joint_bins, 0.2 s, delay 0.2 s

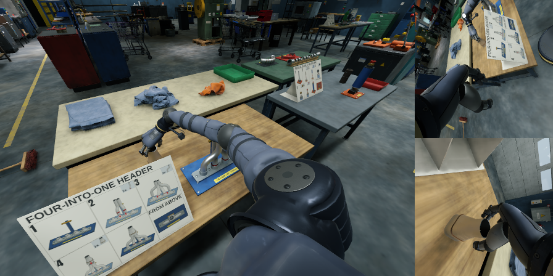R joints 56 39 -53 53 100 -63 -103, 672 -303 873, 41 -1 -91, 1 100 0, 66, tips 15 6 125, 24 87 126, 6 87 125, -10 40 66, -22 39 59. L joints 71 50 -35 84 92 -102 -56, 560 321 1152, 18 13 -97, -13 99 11, 44, tips 15 -17 124, 24 -76 126, 6 -76 125, -10 -40 66, -22 -39 60. Torso joints 730. Base. Head -50 42. Camera 104 -64 1448, 48 -57 -67, -77 -64 0

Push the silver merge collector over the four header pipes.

128 128 128 128 128 128 128 160 128 131 128 128 125 128 128 124 128 128 128 128 128 128 128 128 128 128 128 128 128 128 117 128 128 128 128 128 128 128 128 128 128 128 128 128 128 128 128 128 128 128 128 128
